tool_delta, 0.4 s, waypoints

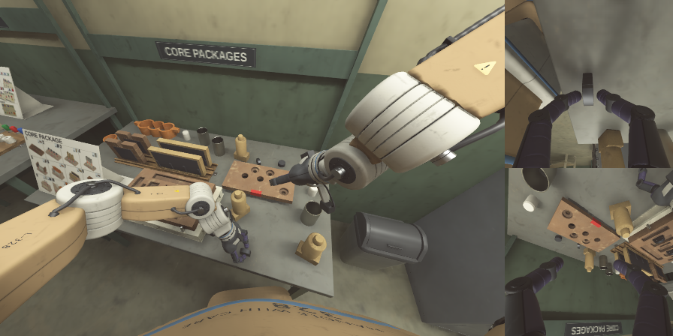R 101 355 292, -19 82 54, -94 0 -34, 70, tips 0 -44 146, 0 43 146. L -28 653 192, 33 94 -8, 25 0 97, 20, tips 0 19 146, 0 -18 147. Base. Camera 688, 0 74 68, 100 0 0

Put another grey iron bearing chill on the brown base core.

R500500500500500500501t500499500i500500500 L500500502500500500490t500493500i500503500 B500500500
